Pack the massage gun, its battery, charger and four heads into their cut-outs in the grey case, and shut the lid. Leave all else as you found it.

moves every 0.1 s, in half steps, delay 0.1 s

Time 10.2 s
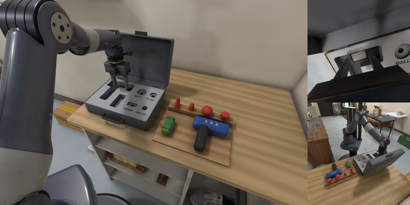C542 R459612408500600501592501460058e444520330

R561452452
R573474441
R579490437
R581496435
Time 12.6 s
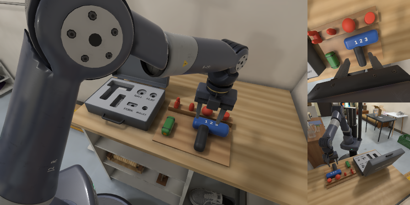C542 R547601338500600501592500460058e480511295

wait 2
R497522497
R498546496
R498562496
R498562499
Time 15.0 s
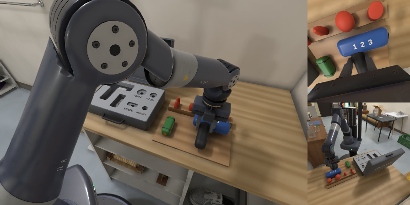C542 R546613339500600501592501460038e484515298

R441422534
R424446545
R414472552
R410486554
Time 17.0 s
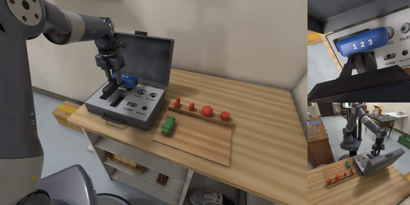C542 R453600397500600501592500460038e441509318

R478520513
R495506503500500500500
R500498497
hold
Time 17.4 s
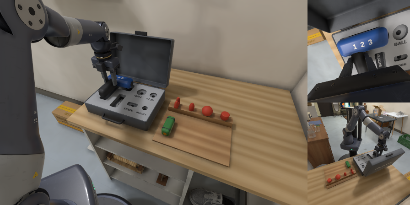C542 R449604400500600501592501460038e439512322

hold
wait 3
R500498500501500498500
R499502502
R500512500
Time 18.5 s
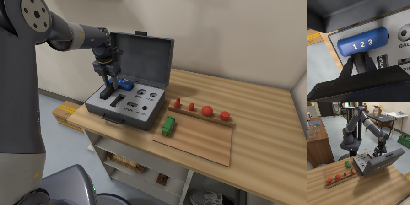C542 R449610401500600501592500460038e439514324

hold
hold
R500502497500500500514
hold
hold
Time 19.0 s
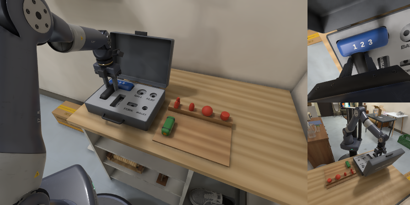C542 R449611401500600501592501460038e439514325

R500498500
R503484497
R508460491
R525450477
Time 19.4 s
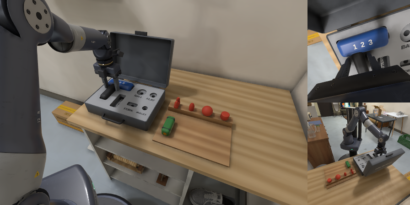C542 R449611401500600501592501460052e439514325

R553458458
R573470441
R581482435
R581492435
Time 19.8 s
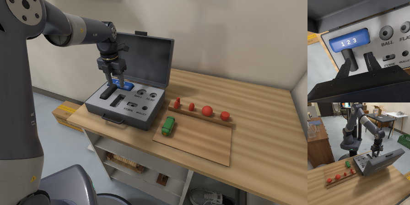C542 R459602392500600501592501460052e443508316

R581498435
R579498434
R581498432
R579498437
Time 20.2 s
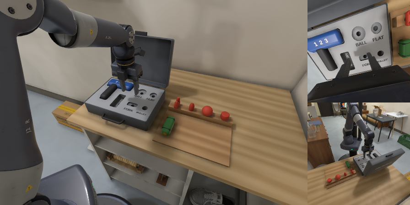C542 R477601378500600501592501460052e449503307

R579500437
R581498435
R581498435
R578498435
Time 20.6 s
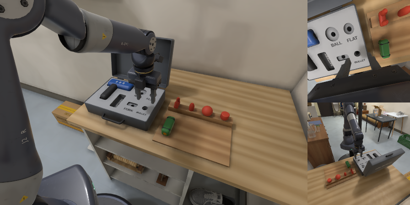C542 R494601364500600501592501460052e455501301

R577500437500500500500
R566498446
R548498460
R528498477
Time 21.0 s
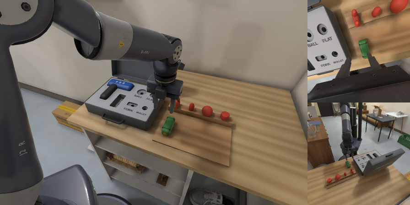C542 R511601351499600502592501460052e461501295

R512500489
hold
hold
hold
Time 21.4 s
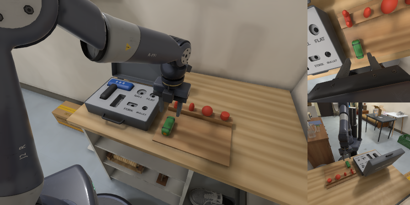C542 R514601348500600501592501460052e462501295

hold
R498524499
R497550500
R497568500
R500570500
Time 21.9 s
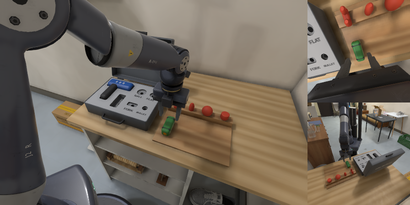C542 R514609348500600501592501460052e464503297

R500556497
R500538497
R500518497
hold
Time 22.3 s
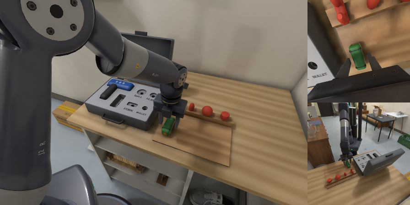C542 R514620348500600501592501460052e468507301

hold
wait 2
R498498499500500500460
R498498499500500500460
R500498500500500500460
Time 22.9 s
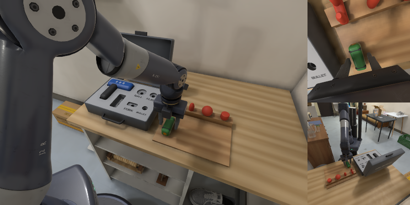C542 R514620348500600501592501460049e468507301

R500498500500500500460
hold
hold
R498486499
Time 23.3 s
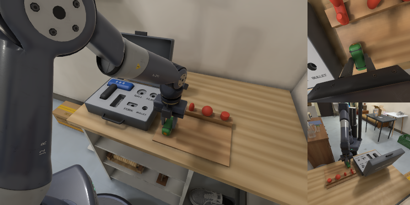C542 R514620348500600501592500460034e468507301

R497460497
R485436505
R467424516
R447430528
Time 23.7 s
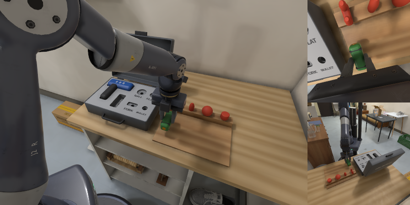C542 R512610349500600501592500460033e465504299

R429450536
R418472542
R412486545
R411494547
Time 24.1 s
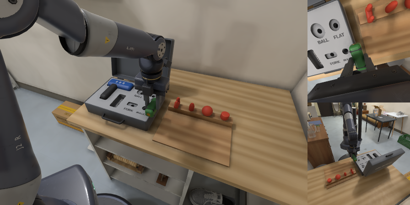C542 R496601358500600501592500460033e455500297

R412498545
R414498544
R412500545
R414502544
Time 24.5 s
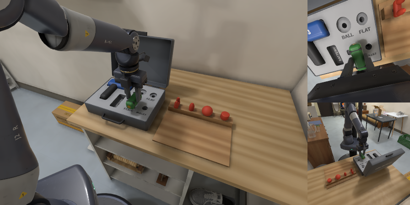C542 R477601369500600501592500460033e448500301

R418504542
R436510534
R457518521
R478516510501500498500
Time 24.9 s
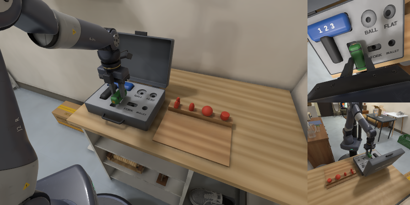C542 R461603378500600501592501460033e443501306

hold
hold
hold
hold
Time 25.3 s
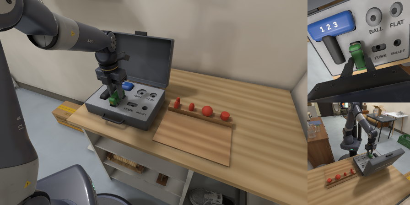C542 R459605379500600501592500460033e442502308

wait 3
R500500500
R500504500500500503500
R500512500
R501520498
R500524497
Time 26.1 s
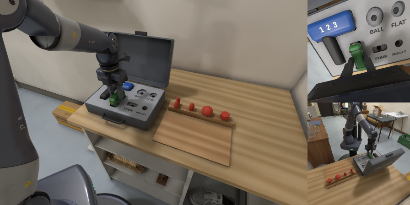C542 R459607379499600501592501460033e442503309

R500522497
R500512497
hold
hold
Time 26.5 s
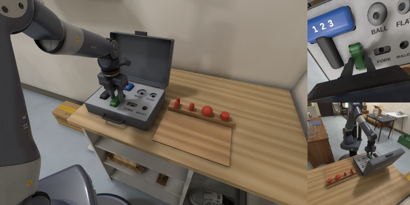C542 R459611379499600501592501460033e443504311

R501498498500500500524
hold
hold
hold
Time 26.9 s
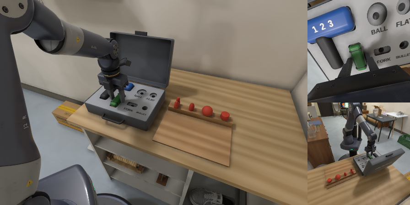C542 R459611379499600501592501460048e443504311

hold
hold
R501496498
R507474498
R520452496
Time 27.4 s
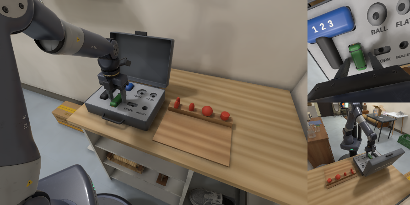C542 R460611379499600501592501460057e443504311

R550452488
R583466485
R598482482
R602492481
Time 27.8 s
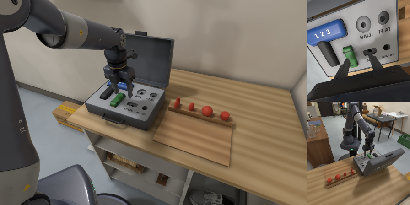C542 R470602377499600501592501460057e446502306

R602496481
R605498480
R602500481
R604498482
